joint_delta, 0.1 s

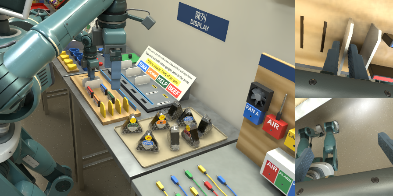R joints 164 59 -124 100 -50 115 -141, 324 -331 412, 0 0 -100, 0 -100 0, 110. L joints 78 87 -90 127 82 -81 56, 321 358 50, 0 0 -100, 27 -96 0, 16. Torso joints 390. Base. Camera 229 -979 725, 24 83 -50, 97 -25 7

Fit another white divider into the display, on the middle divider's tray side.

L500500500500500500500484
